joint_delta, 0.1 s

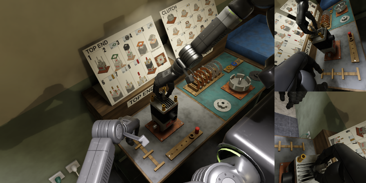R joints 136 9 -147 112 102 -6 37, 424 2 1086, 0 0 -100, 61 79 0, 13, tips 15 32 124, 23 62 125, 6 60 125, -10 43 56, -22 42 51. L joints 111 81 -110 129 103 -53 -16, 338 238 1092, 0 0 -100, -50 87 0, 13, tips 15 -27 124, 15 -67 125, 7 -44 74, -10 -40 66, -22 -39 59. Torso joints 393. Base. Camera -42 435 1787, 58 -37 -72, -62 -78 -10

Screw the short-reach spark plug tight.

R483523550522216395852487t503527489i498487495m499489495r500500500l500500500 L501499501500500499502499t500500500i500500500m499500500r500500500l500500499 B500500500
